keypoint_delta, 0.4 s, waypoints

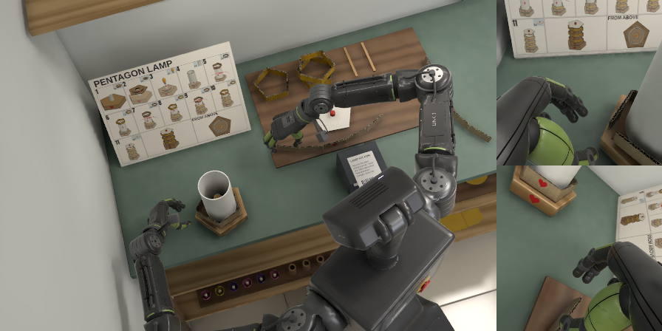R -48 1666 926, -3 100 0, -99 -3 -17, 50, tips 15 17 124, 23 82 125, 6 82 125, -10 40 66, -22 39 60. L -345 1673 717, 52 81 27, 47 -1 -89, 39, tips 15 -20 124, 24 -73 126, 6 -74 125, -10 -40 66, -21 -39 59. Base. Camera 1740, -8 88 46, 100 9 0

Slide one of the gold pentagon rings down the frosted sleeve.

R548487584479500484515500518t500505499i500492500m500491500r500500500l500500500 L500501500502499495498499503t500500501i500501500m500500500r500500499l500500500 B500500500
